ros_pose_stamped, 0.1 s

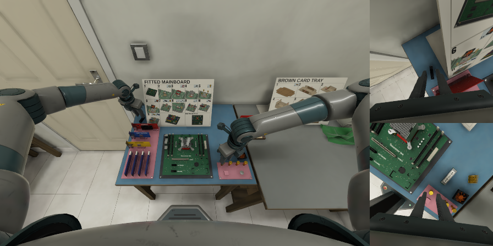R 400 -203 80, 0 0 -100, 50 -86 0, 32. L 717 294 56, 20 -7 -98, -35 -94 0, 29. Base. Head 0 52. Camera 132 0 724, 61 0 -79, 0 -100 0
right_pose: {position: {x: 0.4000, y: -0.2029, z: 0.0803}, orientation: {x: -0.965, y: -0.261, z: 0.000, w: 0.000}}
right_gripper: {position: 0.0317}
left_pose: {position: {x: 0.7172, y: 0.2939, z: 0.0563}, orientation: {x: 0.979, y: -0.175, z: 0.104, w: 0.017}}
left_gripper: {position: 0.0295}
base: {forward: 0.0000, left: 0.0000, turn_left: 0.000}
head: {pan: -0.001, tilt: 0.906}

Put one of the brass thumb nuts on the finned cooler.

right_pose: {position: {x: 0.4000, y: -0.2029, z: 0.0696}, orientation: {x: -0.965, y: -0.260, z: 0.000, w: 0.000}}
left_pose: {position: {x: 0.7170, y: 0.2938, z: 0.0567}, orientation: {x: 0.979, y: -0.175, z: 0.105, w: 0.017}}
